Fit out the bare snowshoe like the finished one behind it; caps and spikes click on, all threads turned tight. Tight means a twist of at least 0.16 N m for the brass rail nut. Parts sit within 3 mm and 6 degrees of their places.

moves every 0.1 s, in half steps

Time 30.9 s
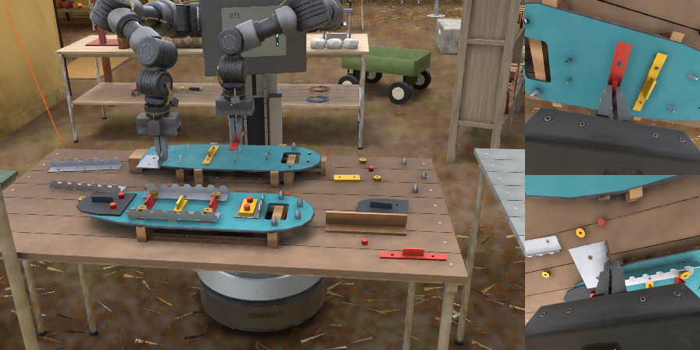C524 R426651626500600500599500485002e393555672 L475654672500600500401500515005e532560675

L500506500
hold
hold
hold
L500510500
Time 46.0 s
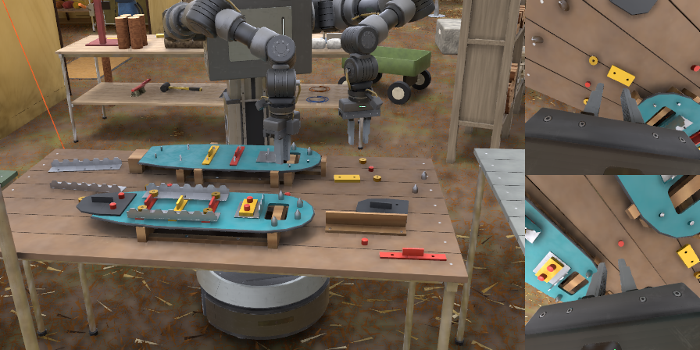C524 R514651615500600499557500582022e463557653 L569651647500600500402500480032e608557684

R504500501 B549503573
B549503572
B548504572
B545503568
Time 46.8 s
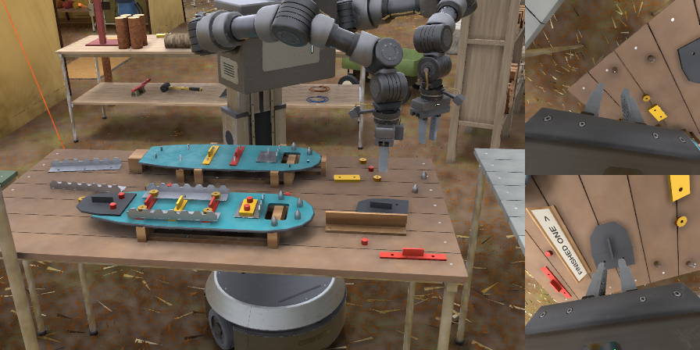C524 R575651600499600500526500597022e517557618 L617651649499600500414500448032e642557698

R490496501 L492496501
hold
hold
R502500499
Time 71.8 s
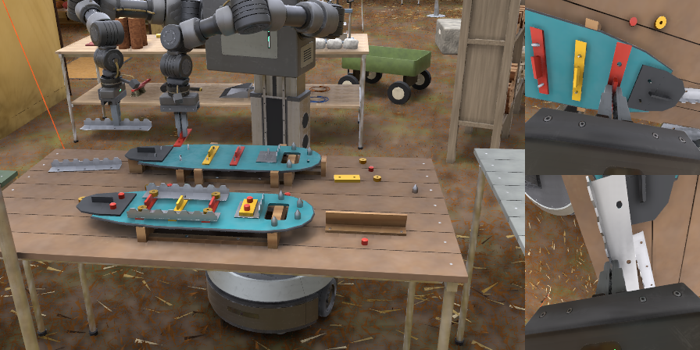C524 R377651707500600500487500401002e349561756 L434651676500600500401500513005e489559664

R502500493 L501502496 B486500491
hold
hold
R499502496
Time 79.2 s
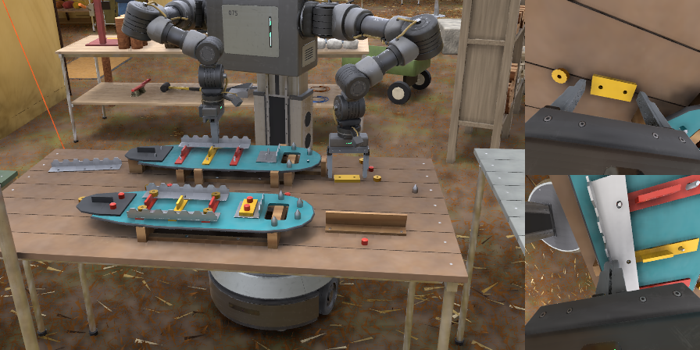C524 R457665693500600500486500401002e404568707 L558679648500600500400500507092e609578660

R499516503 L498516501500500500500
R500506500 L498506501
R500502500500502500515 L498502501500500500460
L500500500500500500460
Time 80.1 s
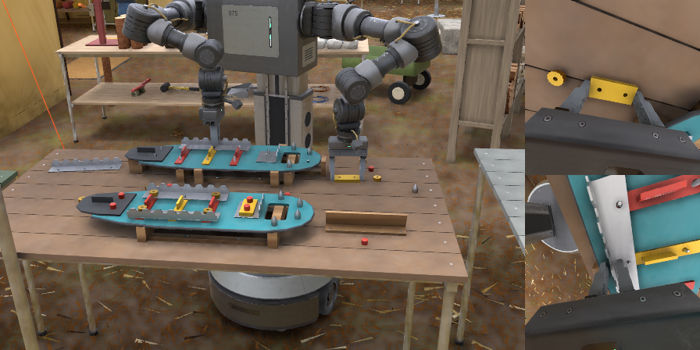C524 R457666693500600500485500401017e405570707 L558680648500600500400500507075e608579659

R500478500 L500480500
R487452500500498500500 L500454500
R469426501 L500422500
R435424502500496500503 L493396504500506500500
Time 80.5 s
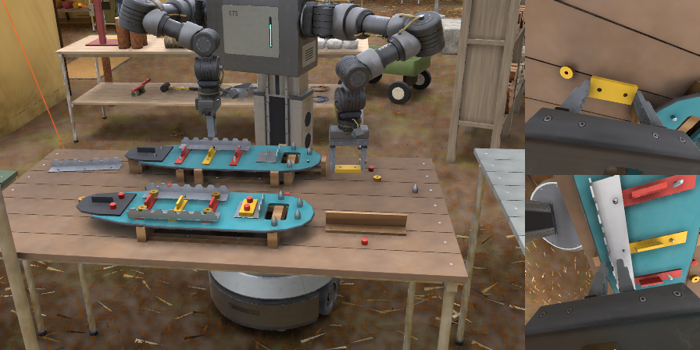C524 R454656693500600500486500401017e402563709 L558669648500600500400500508075e611576661

R397450499500496500500 L480382509500516500500
R369478498500494500500e398474562 L452396515502536499500e472436484
R358494497502494499500e398484568 L421430523501560497500e432434459
R356498497502494499500e405492570 L398466530501578497500e404448442
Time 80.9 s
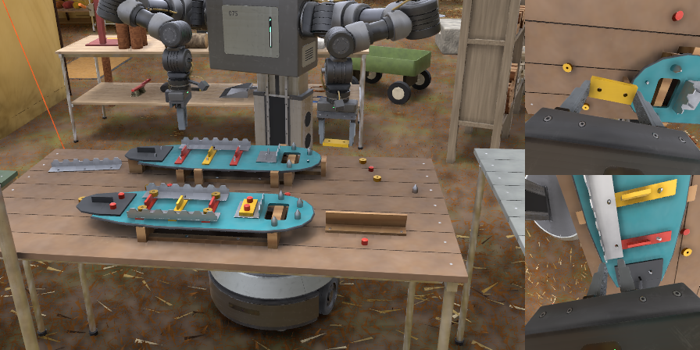C524 R428651693500600500490500401020e383557720 L547652652500600500407500537075e606565659

R356500495500494500500e412498574 L392488536502586499500e388468439
R358500497500494500500e422498573 L392498536501586502500e384478447
R361500498500494500500e434500569 L392500536501586502500
R358500497500494500500e445500564 L392500536501586502500
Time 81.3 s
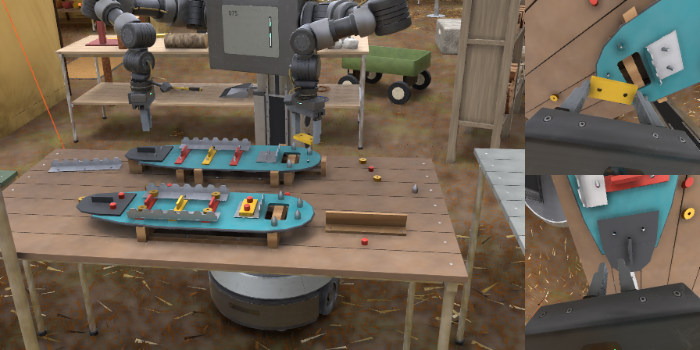C524 R400651692501600500494500400020e367557735 L525651659500600500444500583075e583559648

R358500497499494503500 L392500536501586502500
R358500497499494503500 L400500534501580502500
R358500497501492502500 L409502531501572502500
R360504496500492500500 L424506526500560500500
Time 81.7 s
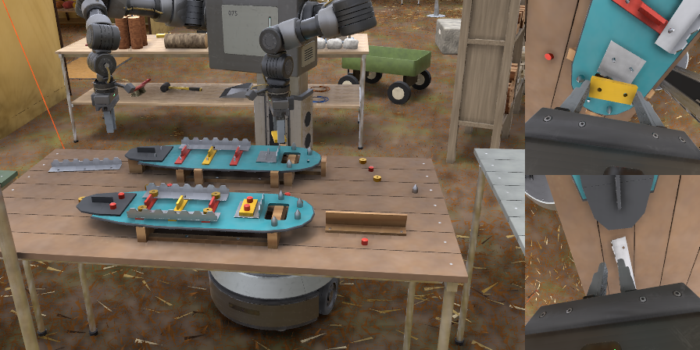C524 R371651692501600500499500400020e359557746 L506651666500600500495500600075e559558643

R365512497500494500500e485512519 L441510519500548500500
R386532498499496503500e493520504 L460514513501532502500
R422558498499496503500e494542495 L481516506501516502500
R460566498e495558491 L496514501
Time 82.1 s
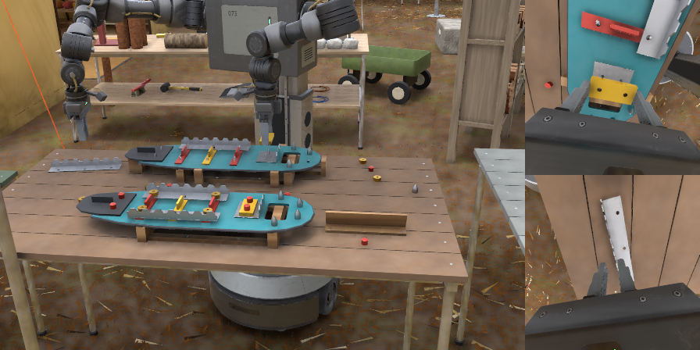C524 R351659692501600500502500400020e357562748 L499654668500600500515500599075e548560642

R487554498 L500508500
R499532498 L500504500500500500500
hold
hold
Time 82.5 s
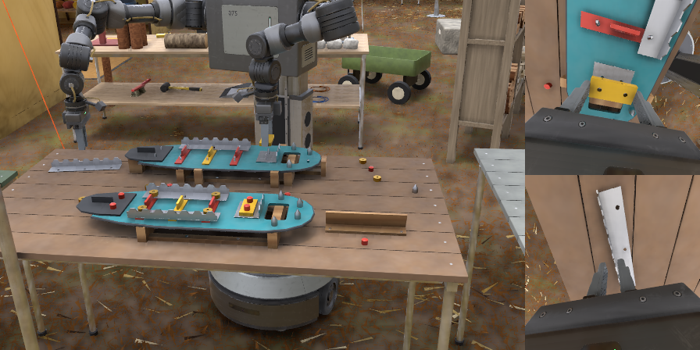C524 R350665691500600500502500400020e356569747 L499655668500600500515500599075e548561642

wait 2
R500500500
hold
R500502500 L500502500
R500508500 L500512500
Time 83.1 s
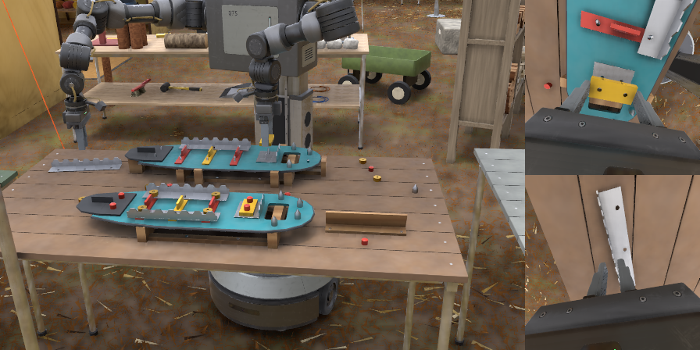C524 R350665691500600500502500400020e356569747 L499655668500600500515500599075e548561642

R502518499 L499524498
R502536499 L499532498
R501548497 L499534498
R501552497 L500534500
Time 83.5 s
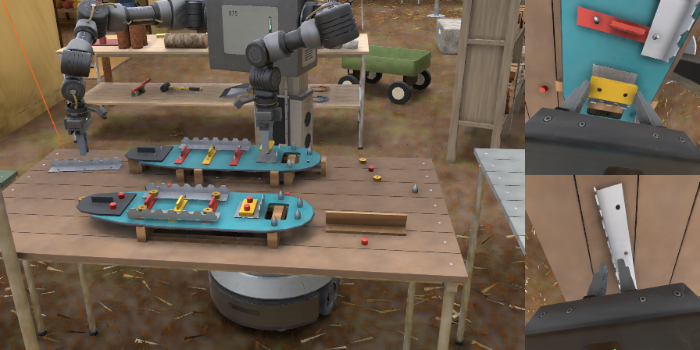C524 R350671691500600500502500400020e357573746 L499661667500600500515500599075e547566642

R500548500 L501532502e493516498
R500538500 L500526500e490514501
R500524500 L500520500
R500512500 L500512500
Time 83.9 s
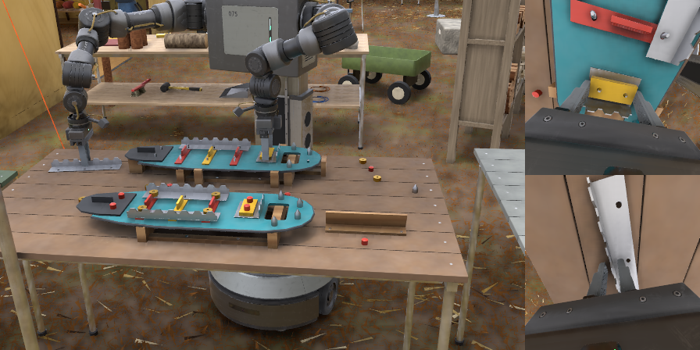C524 R350679691500600500502500400020e357578744 L499666668500600500515500599075e546569641

L500506500
hold
hold
hold
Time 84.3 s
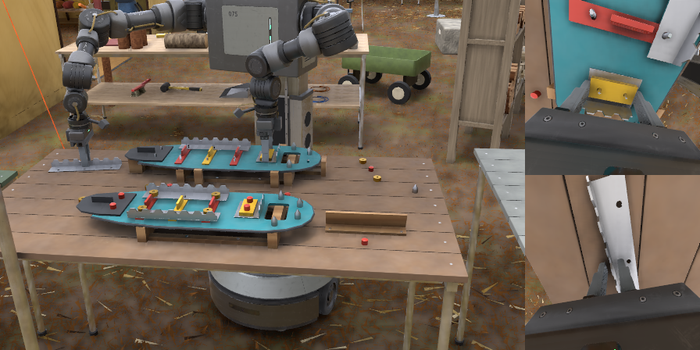C524 R350680691500600500502500400020e357579744 L499667668500600500515500599075e546570641

R500500500502500499480 L500500500500502500513
hold
L500500500500500500500
hold
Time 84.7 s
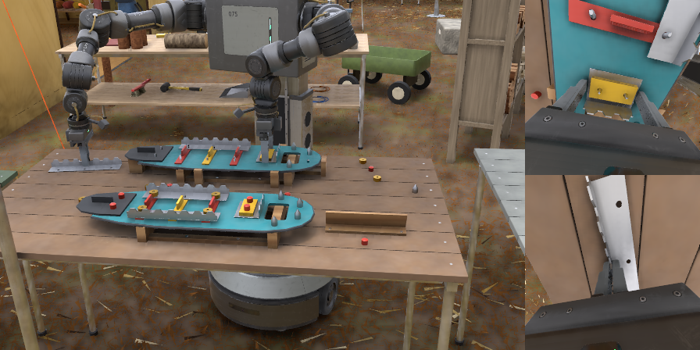C524 R350680691500600500502500400002e358579743 L499667667500600500515500599088e545570641

hold
hold
R500492500 L500492500
R500478500 L500480500
R500450500 L500460500
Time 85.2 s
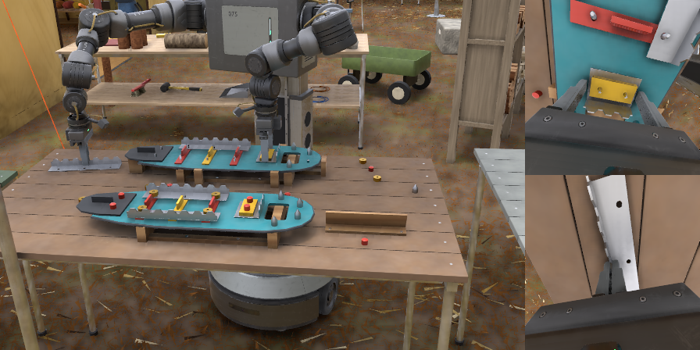C524 R350678691500600500502500400002e358578744 L498665667500600500515500599088e546569641

R500418500 L501440502
R503400501 L501436502
R503396501e497434516 L503450501
R503418501e501444510 L503472501
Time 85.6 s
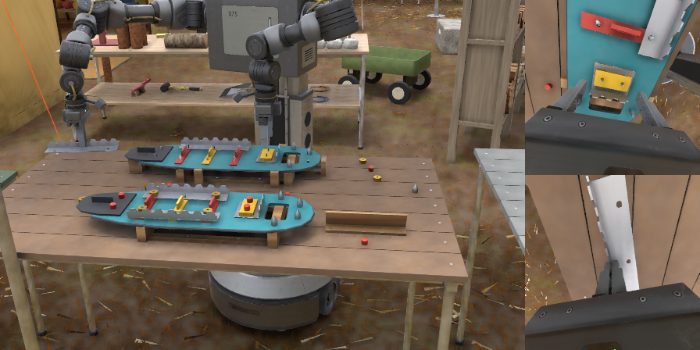C524 R350661691500600500502500400002e356567747 L499654668500600500515500599088e548560642

R499444498e502458508 L500488500
R500470500
hold
hold
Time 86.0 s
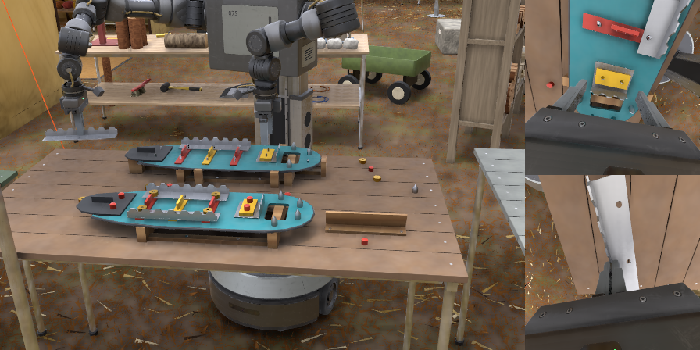C524 R350653691500600500502500400002e357561748 L499653668500600500515500599088e548559643

hold
B501500501
B508500507
B521500519
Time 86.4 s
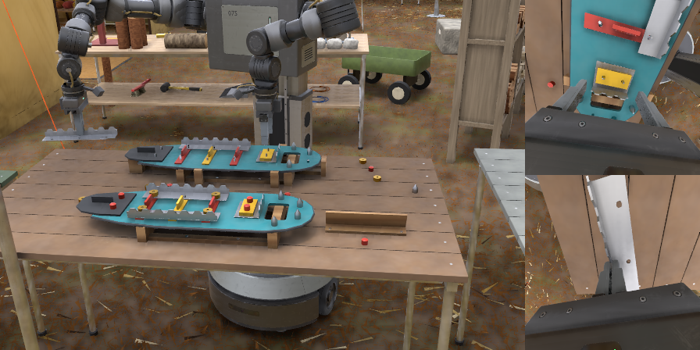C524 R350653688500600500503500400002e356561746 L499652667500600500514500599088e548559642

R500500494 B535501534
R500504487 L501506489 B547502546
B555503553
R504500492 B559503555
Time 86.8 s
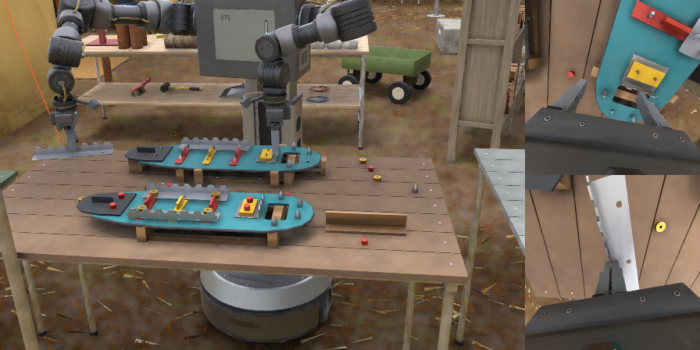C524 R356653648500600501517501401002e354561712 L506653647500600500501500600088e557559632

B560503554
B555503550
B545502542
R500496506498500501500 B534502531
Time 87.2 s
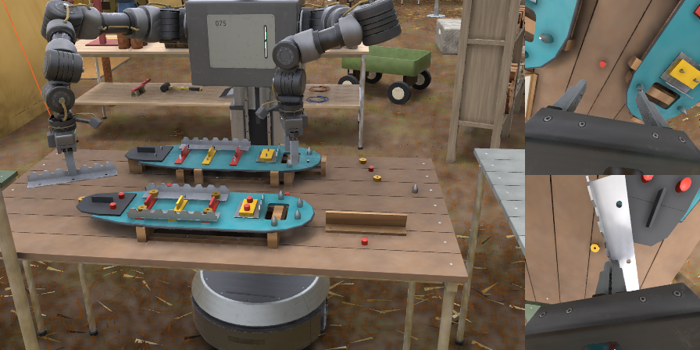C524 R367654608500600501530501405002e357561669 L516653628500600500487500599088e570559620

B520501517
R497494509 L498496507
hold
hold
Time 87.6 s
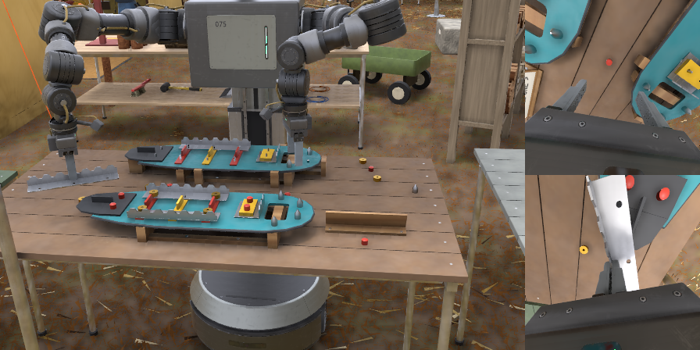C524 R369653605500600500532500405002e358561660 L517653627500600500485500599088e572559618

hold
hold
hold
hold
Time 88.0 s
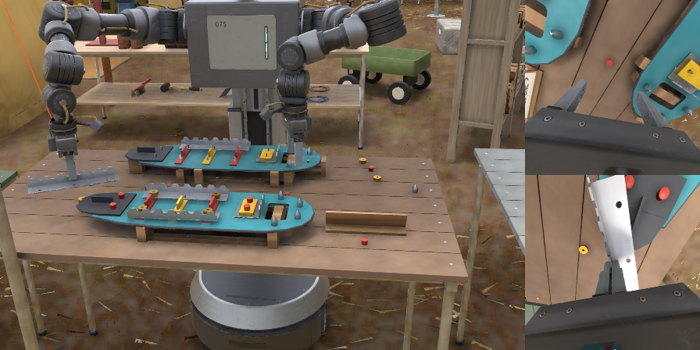C524 R369653604500600500532500405002e358561661 L518653626500600500485500599088e572559618

hold
hold
L500500500
hold
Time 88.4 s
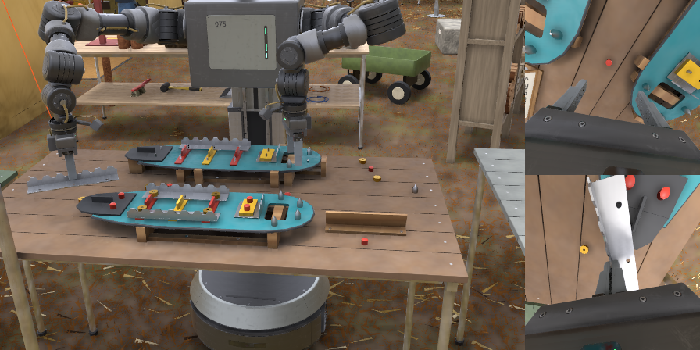C524 R369653604500600500532500405002e358561661 L517653627500600500485500599088e572559618

R506498505500496500500 L503500497500500500460
R516498512500486500500 L507498489500498500460
R534496523500468500500 L514498477500494500460
R557496534500446500500 L523498459500488500462
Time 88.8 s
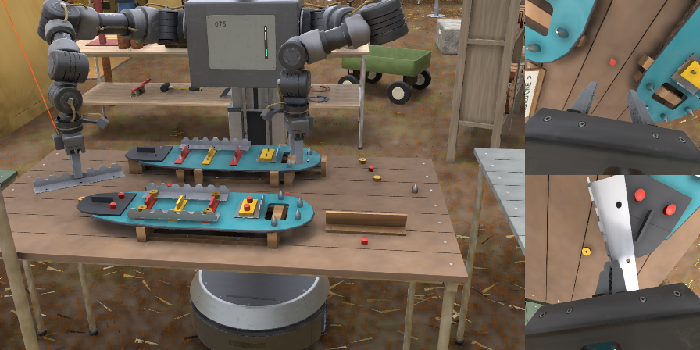C524 R373653607500600500546500411002e357560661 L519653623500600500482500598048e574559618

R578496547500430500500 L534500441500484500500
R592496557500418500500 L543498423500480500500
R597496561500412500500e508476499 L550498413498478501500
R597496561502410499500e520476490 L553498410498476501500
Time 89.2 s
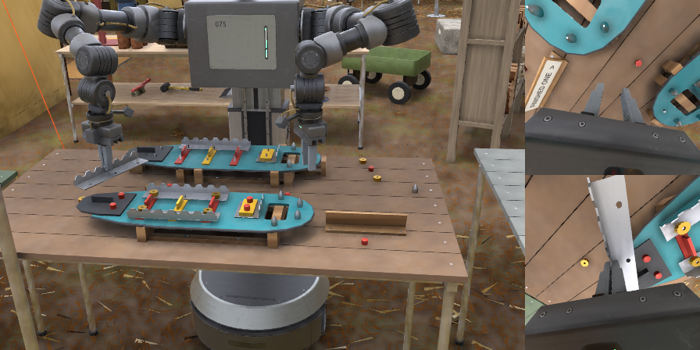C524 R391652618499600499587500450002e358557662 L528653608500600500468500595032e581560620

R597496561502410499500e528478483 L553498408500476500500
R597498561501410497500e531482480 L552496406500476500500
R597498561499408498500 L549496405497476499500
R597496561500410500500 L550498406497476499500
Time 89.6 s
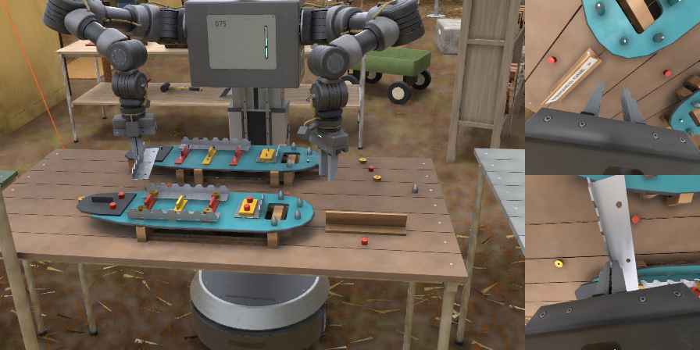C524 R411652631500600499599500512002e364552658 L538652589500600500453500588032e584561622

R597496561500410500500 L553498408500476500500
R599496561502410499500 L552498406500476500500
R600498563502410499500e580486460 L551500404497474499500
R597498561502410499500e592486460 L550502406497474499500
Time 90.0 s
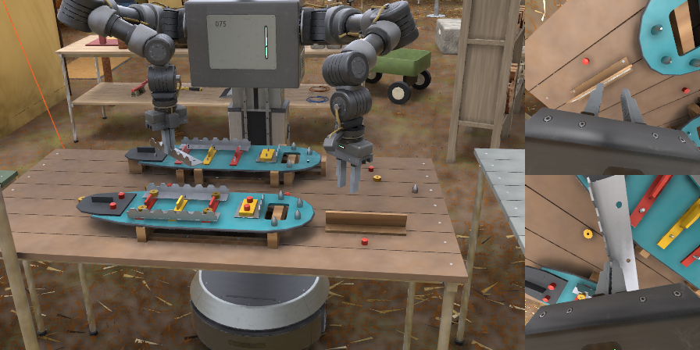C524 R431652643500600499574501568002e377550650 L548652570500600501438499579032e580563619

R592498559500414500500 L547512411497478499500
R587498556502418499500 L541530424497482499500
R576502547502430499500 L529548445499486498500
R561508539502444499500 L515556468
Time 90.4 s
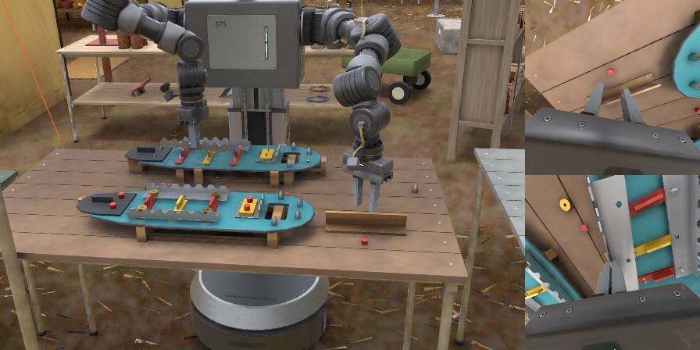C524 R447652653500600500528500596002e395549643 L556658556500600501429499571032e568570615

R542514527500462500500 L504550486498496501500
R522516516500480500500 L499536498
R509512508500492500500 L498520501
hold
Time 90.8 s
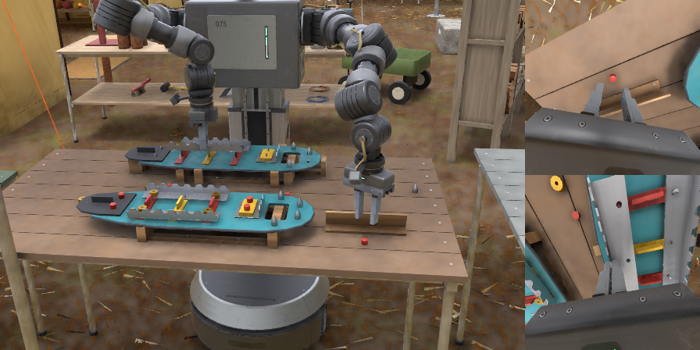C524 R452655656499600500515500599002e403552641 L556665556499600500428500570032e565576614

R500502500 L498502501
hold
R500500500
hold
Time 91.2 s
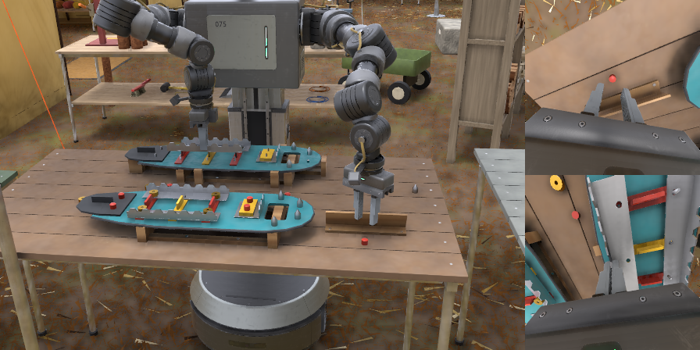C524 R452655656499600500515500599002e403553641 L556665556500600500428500570032e565576614

hold
hold
R499510503 L500510500
R501520502 L500522500
R501528502 L500538500
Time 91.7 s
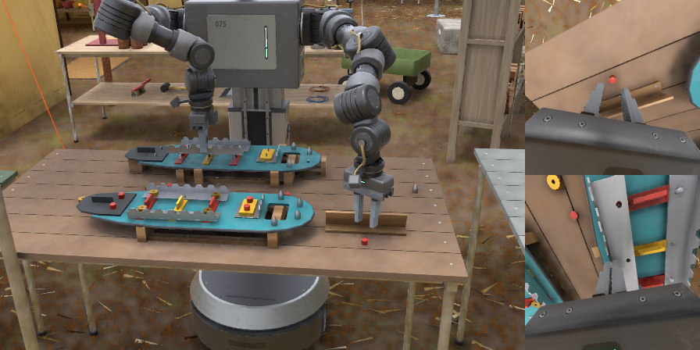C524 R452658656500600500515500599002e403555640 L556668556500600500428500570032e565577614

R501528502e504524492 L499550498
R500528500499500498500e503522495 L500556500501500497500
R501526502 L498550501
R498524501 L498538501
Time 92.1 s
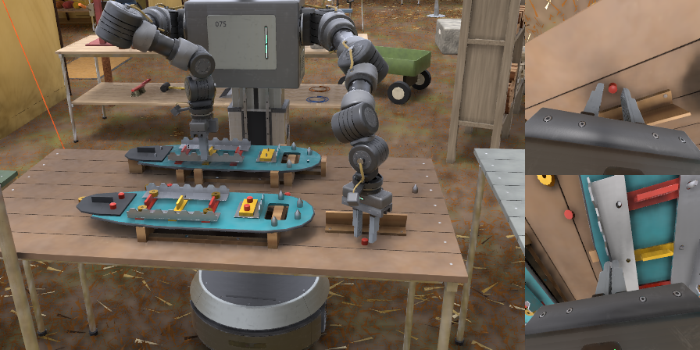C524 R452664656500600500515500599002e404559639 L556678556501600501428500570032e560585614

R499518503 L500524500
R500510500 L502512499
hold
hold
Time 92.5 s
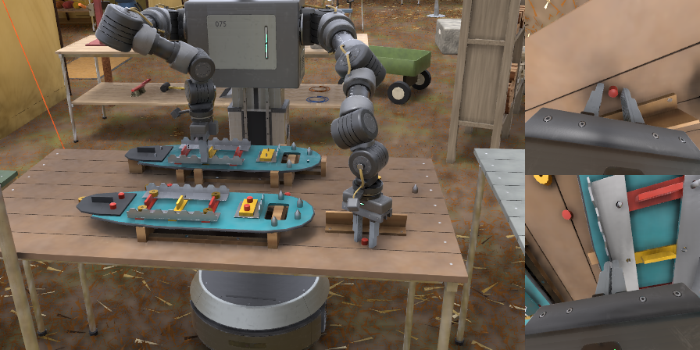C524 R451665656500600500515500599002e404562638 L556680556501600500428500570032e559588614

L498500501
R500504500500500500515 L500500500500500500468
hold
hold
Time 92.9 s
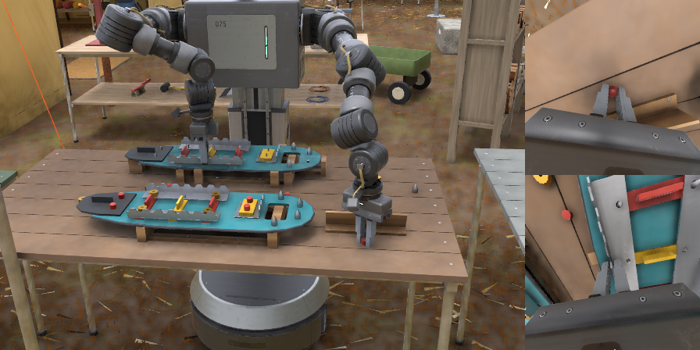C524 R451665656500600500515500599015e404562638 L556680556501600500428500570015e559588614

hold
hold
hold
R501494502 L500492500
R501482502 L500478500
